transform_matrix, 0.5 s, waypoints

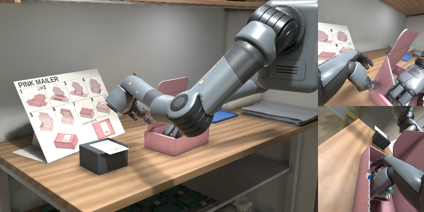R 440 -45 816, 3 3 -100, 53 85 4, 96, tips 17 -14 121, 29 106 123, 6 106 124, -18 107 121. L 557 32 926, -27 -67 -69, -81 55 -22, 48, tips 14 -16 123, 27 -81 125, 6 -81 125, -16 -81 121. Base. Camera -160 1202 1292, 48 -85 -23, -87 -49 1
right matrix: -0.850 0.526 0.028 0.440 0.527 0.849 0.032 -0.045 -0.007 0.042 -0.999 0.816; gripper: 0.096; thumb: 0.017 -0.014 0.121; index: 0.029 0.106 0.123; middle: 0.006 0.106 0.124; ring: -0.018 0.107 0.121
left matrix: -0.527 -0.805 -0.272 0.557 -0.500 0.552 -0.667 0.032 0.688 -0.215 -0.693 0.926; gripper: 0.048; thumb: 0.014 -0.016 0.123; index: 0.027 -0.081 0.125; middle: 0.006 -0.081 0.125; ring: -0.016 -0.081 0.121
base: 0.000 0.000 0.000

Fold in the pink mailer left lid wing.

right matrix: -0.848 0.530 0.008 0.438 0.530 0.848 0.017 -0.048 0.002 0.018 -1.000 0.804; thumb: 0.017 -0.015 0.120; index: 0.029 0.107 0.124; middle: 0.006 0.109 0.125; ring: -0.017 0.107 0.121
left matrix: -0.493 -0.836 -0.241 0.557 -0.523 0.506 -0.686 0.000 0.695 -0.212 -0.687 0.930; gripper: 0.056; thumb: 0.019 -0.008 0.123
